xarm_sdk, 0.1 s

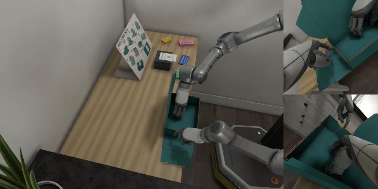R 646 37 799, 5 0 -100, 20 98 1, 53, tips 13 17 134, 25 86 135, 6 84 135, -11 85 131. L 629 258 833, 3 -4 -100, -95 30 -4, 0, tips 27 -86 102, 31 -119 131, 5 -44 70, -11 -40 63. Base. Camera 818 811 1806, 5 -66 -75, -100 -7 0
right.set_servo_cartesian([646.2, 36.9, 798.6, 179.6, 2.9, 168.3])
right.set_gripper_position(431)
right.move_thumb(13.0, 16.5, 134.0)
right.move_index(24.8, 86.5, 135.1)
right.move_middle(6.2, 84.3, 135.4)
right.move_ring(-11.0, 84.8, 131.1)
left.set_servo_cartesian([628.6, 258.4, 832.9, -177.8, -1.7, -107.7])
left.set_gripper_position(0)
left.move_thumb(27.3, -85.5, 101.5)
left.move_index(31.2, -118.7, 130.7)
left.move_middle(5.3, -43.9, 69.9)
left.move_ring(-10.8, -40.4, 63.1)
base.move(0.0, 0.0, 0.0)

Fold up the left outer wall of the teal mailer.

right.set_servo_cartesian([645.5, 34.0, 787.3, 179.8, 2.9, 168.4])
right.set_gripper_position(479)
right.move_thumb(12.1, 13.5, 134.4)
right.move_index(25.7, 90.5, 136.1)
right.move_middle(6.1, 84.3, 135.3)
right.move_ring(-10.9, 84.9, 131.0)
left.set_servo_cartesian([593.8, 273.1, 831.4, -176.0, -13.1, -93.4])
left.move_thumb(27.5, -85.5, 102.8)
left.move_index(31.0, -119.5, 130.9)
left.move_middle(5.5, -43.6, 69.8)
left.move_ring(-11.0, -40.3, 63.0)
